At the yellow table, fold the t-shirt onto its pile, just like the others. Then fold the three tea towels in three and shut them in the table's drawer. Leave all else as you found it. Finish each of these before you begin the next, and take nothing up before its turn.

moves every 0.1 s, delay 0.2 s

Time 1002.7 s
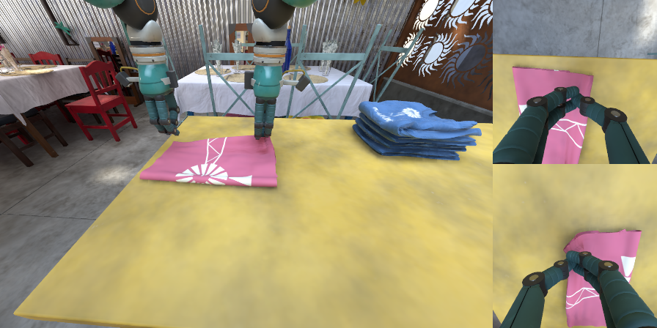C538 R510548342500600500491500400000t500494645i512496644m488504648e555460291 L451546348500600500508500600000t500504644i512498645m488497646e419458288 E500538

R500501490 L500500490 B511500500
R500500491 L500500491i500497501 B508500500
R500499495 B504500500
Lt500502500i500496501
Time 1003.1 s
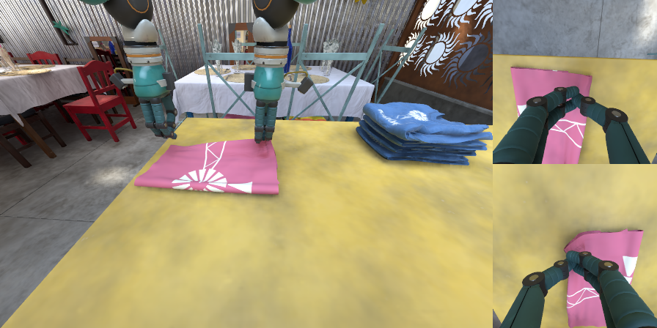C538 R510548338500600500491500400000t500494645i512496644m488504648e558457290 L451547343500600500508500600000t500504643i512498645m488497646e416456286 E500538

hold
hold
hold
R500501500
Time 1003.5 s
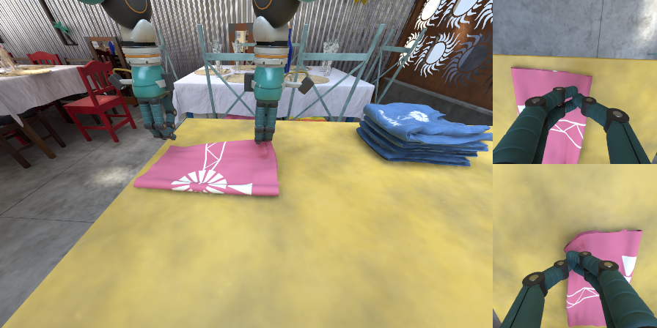C538 R510548338500600500491500400000t500494645i512496644m488504648e558457290 L451547343500600500508500600000t500505643i512495646m488497646e415456287 E500538

hold
L500500499i500501500
hold
Li500502500
hold
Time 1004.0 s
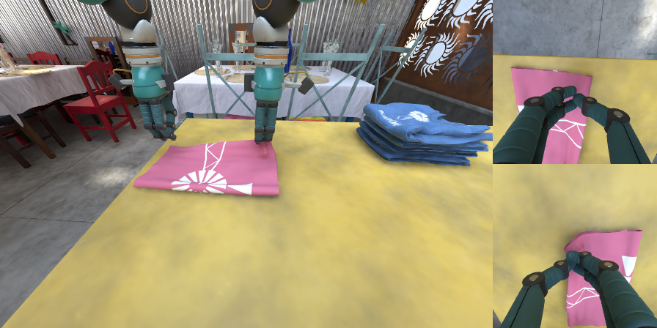C538 R510548338500600500491500400000t500494645i512496644m488504648e558457290 L451547343500600500508500600000t500506643i512495646m488497646e415456286 E500538

R500501501 L500501501499500500500t500501501i500500499m500499500
R500502501499500500500 L500502502498500500500t500509502i500493501m500492501
R500505502497500500500 L501505505497500500500t500516502i500485501m500484501
R500508504495500500500 L500507508495500501500t500516501i500484501m500483501
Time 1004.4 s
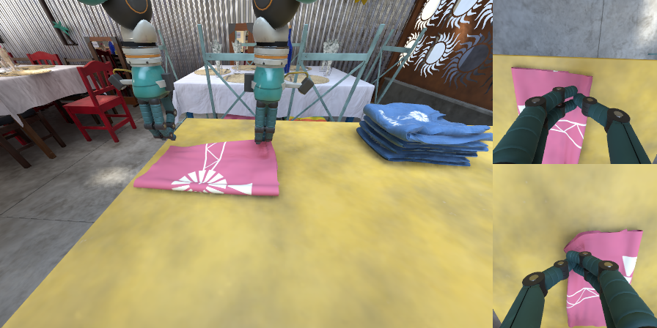C538 R511548338500600499491499400000t500494645i512496644m488504648e558457290 L451547344500600498508502600002t500511645i512492646m488493646e416457287 E500538

R500510506494501500500 L500509509493500501500i500489500
R500511507493501501500 L501509508493500501500t500504500m500494500
R500512505494500501500 L501508507494500500500m500498500
R501513504495500500500 L501507505495500500500
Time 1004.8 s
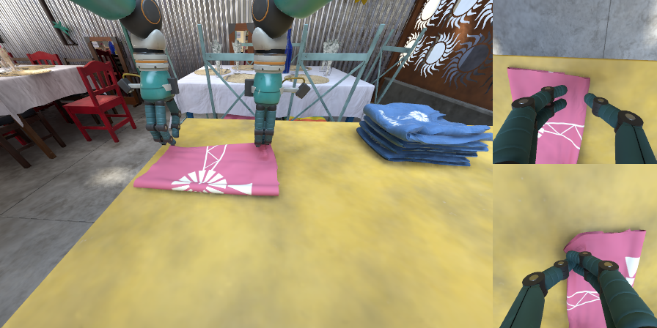C538 R510552340499600490490490401000t500494645i512496644m488504648e553465290 L451551347499599489508511599028t500524645i512479647m488479647e424465289 E500538

R501510503496500500500 L500506503496500500500t500499500
R500508502497500500500 L500504501
R500505501498500500500 L500502500499500501500
Lt500499500m500501500
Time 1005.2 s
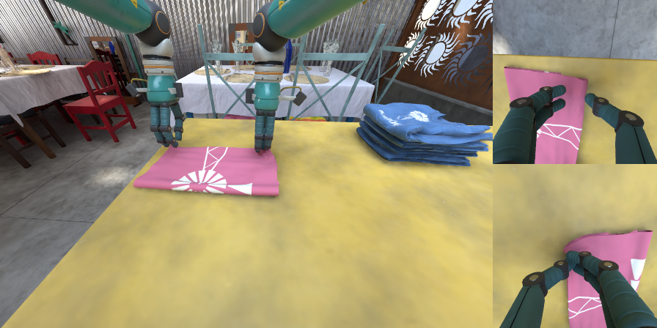C538 R511556341499599484490484402000t500494645i512496644m488504648e546474289 L451553348499599483508517598028t500523645i512479647m488478647e432472290 E500538

hold
hold
R500499500t500522487i500491494m500481489
Rt500508494i500505499m500495495
R500499500t500491499i500517502m500511498
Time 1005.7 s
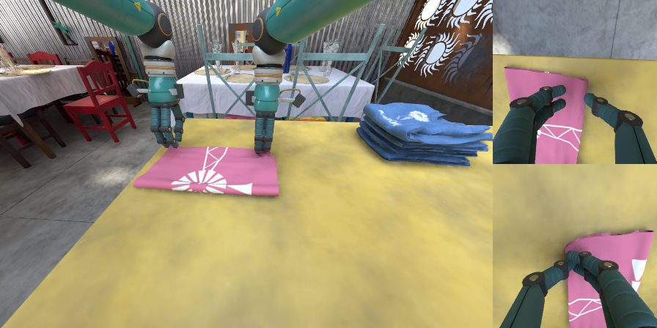C538 R511557341499599483491483402000t500494645i512496644m488504648e545475289 L451553348498598483508517598026t500522645i512479647m488479647e433472290 E500538

Rt500484500i500523503m500517499
Rt500481502i500522504m500517500
Rt500490501m500510501
Ri500505501
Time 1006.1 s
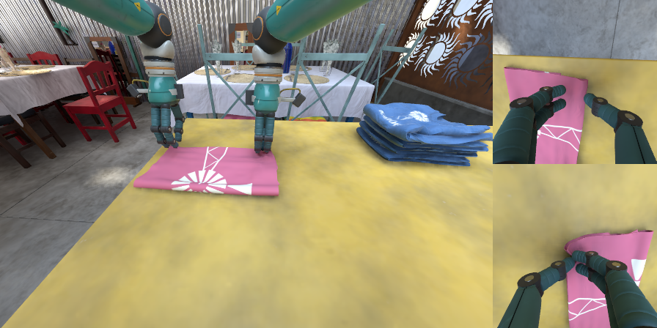C538 R511556341499599483491483402019t500481645i512516646m488518646e545475289 L451553348498598483508517598026t500522645i512479647m488479647e432472290 E500538

hold
hold
L500502501
R501501501 L500504501
R501502501 L501506501
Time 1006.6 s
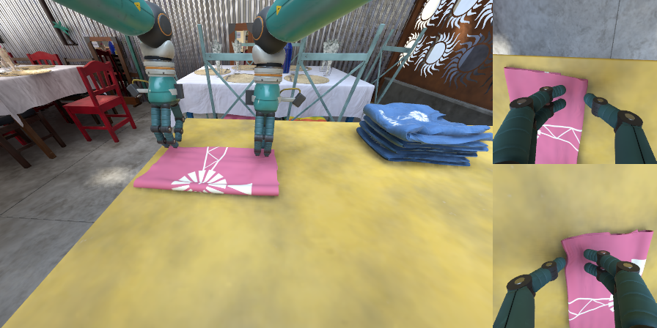C538 R511556341499599483491483402027t500477645i512521647m488521647e545475289 L451553348498599483508517598026t500522645i512479647m488479647e433472290 E500538

R500503501 L501506501
R500503501 L500506501
R500502501 L499505501
hold
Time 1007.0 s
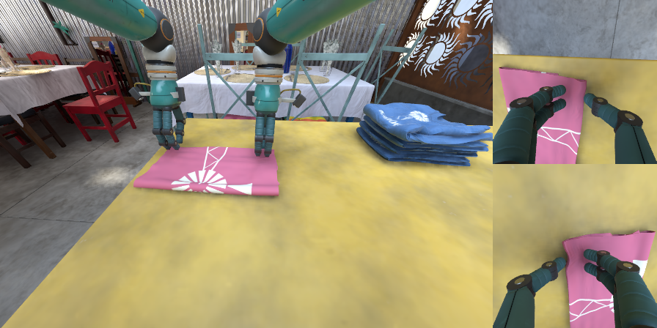C538 R511557342499599483490483402027t500477645i512521647m488521647e544476288 L451556348498598483508517598026t500522645i512479647m488479647e435475290 E500538

hold
hold
R500502500 L500502500
R500504500 L500504500
R500505500 L500505500
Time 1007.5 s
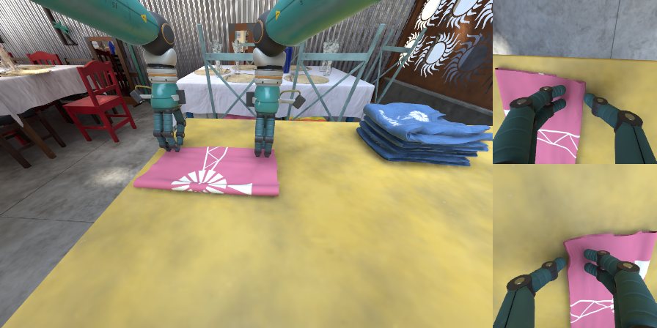C538 R511558342499599483491483402027t500477645i512521647m488521647e543477288 L451557349498599483508517598026t500522645i512479647m488479647e436476290 E500538

R500505500 L500505500
hold
Rt500499501
hold
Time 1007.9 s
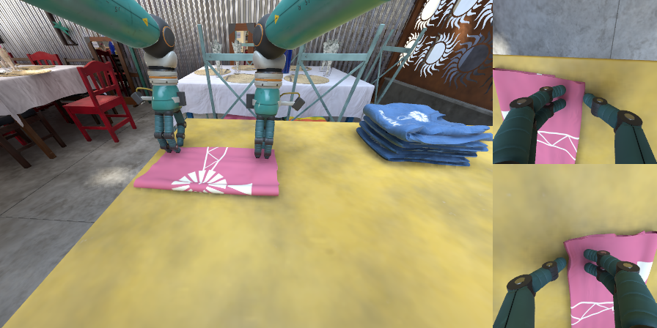C538 R511559342499599484490484402025t500479644i512521647m488521647e542478288 L451558349498599483508517598025t500521645i512479647m488479647e437477290 E500538

Rt500498502 Lt500502502
Rt500501502i500495500m500496500 Lt500499502i500505500m500505500
Rt500503501i500494500m500495500 Lt500498501i500506500m500506500
Rt500504501i500494500m500495500 Lt500496501i500506500m500506500
Rt500505500i500494500m500495500 L500504498t500496501i500506500m500506500
Rt500504500i500494500m500495500 Lt500496501i500506500m500506500
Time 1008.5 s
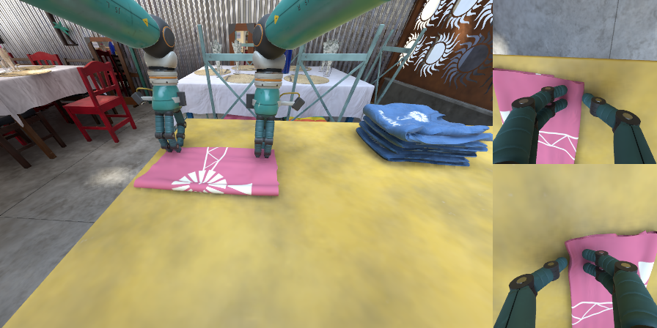C538 R511559343499599484490484402019t500481645i512517647m488518647e542478288 L451558349499599484508516598019t500519645i512483647m488484647e437477290 E500538

Rt500504501i500494500m500495500 Lt500496501i500506500m500506500
Rt500504501i500494500m500495500 Lt500495500i500506500m500506500
Rt500504501i500494500m500495500 Lt500495500i500506500m500506500
Rt500504500i500494499m500495500 Lt500495500i500506499m500506499
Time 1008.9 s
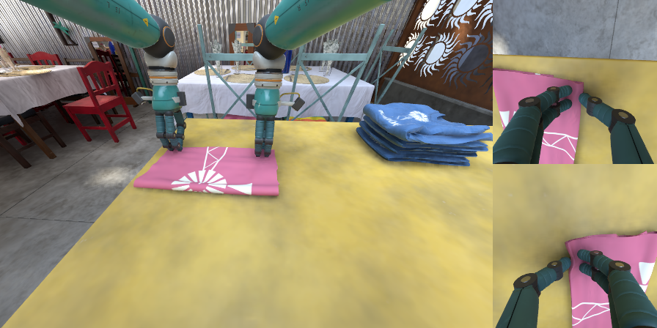C538 R511559343499599484490484402007t500487645i512510647m488512647e542478288 L451558349499599484508516598006t500513645i512490647m488490647e437477290 E500538

Rt500504500i500494499m500495500 Lt500496500i500506499m500506499
Rt500504501i500494500m500495500 Lt500496500i500506499m500506499
Rt500504501m500494500 Lt500495500
Rt500503500i500495499m500494500
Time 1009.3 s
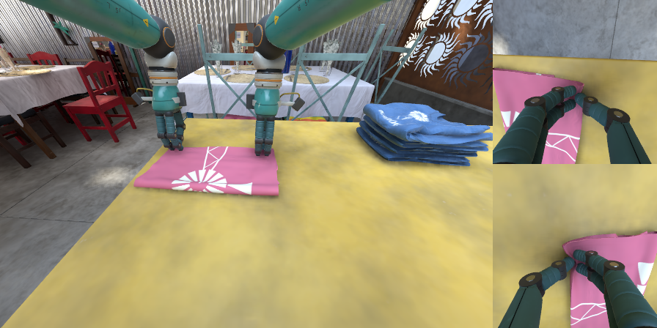C538 R511559342499599484490484402000t500491645i512505647m488507647e542478288 L451558349498599483508517598000t500508646i512495647m488496647e437477290 E500538

Rt500507497i500492497m500494498 Lt500494498i500505498m500505498
Rt500518491i500484492m500487493 Lt500485492i500513494m500513494
Rt500526485i500478488m500480489 Lt500477486i500520490m500519490
Rt500528483i500476487m500479488 Lt500475484i500521488m500520488
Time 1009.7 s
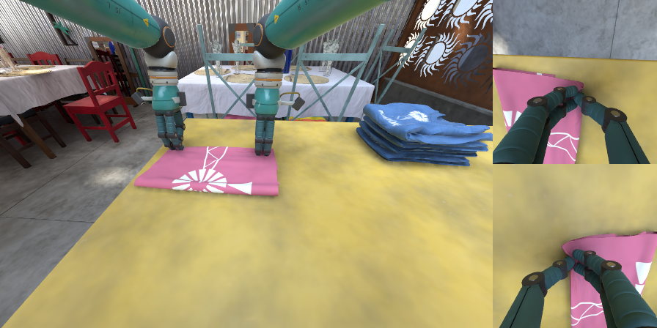C538 R511559342499599484490483402000t500492646i512504648m488504647e542478288 L451558349499599483508517598000t500506646i512497647m488499646e437477290 E500538

Ri500477487 Lt500479486i500517490m500517490
Lt500481488
hold
hold
Lt500481488
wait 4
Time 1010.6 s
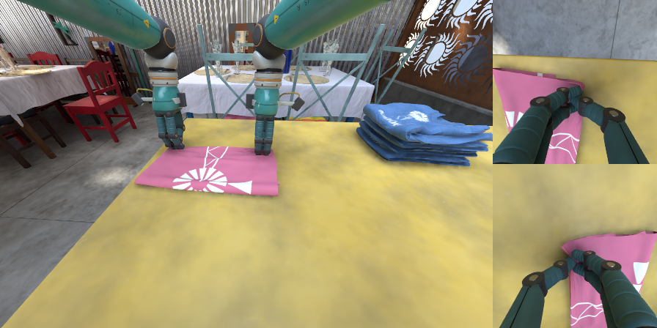C538 R511559342498599483490483402000t500493646i512503648m488503647e542478288 L451558349498599483508517598000t500501643i512501645m488504644e437478290 E500538

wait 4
R501502499 L500500500
R501499499 L500498500
R500496499501500500500t500526484 L500494499501500500500
R500492500502500500500 L500491499502500499500
R500489499503500500500 L499489498503500499500
R500490497503500500500 L500491496503500500500
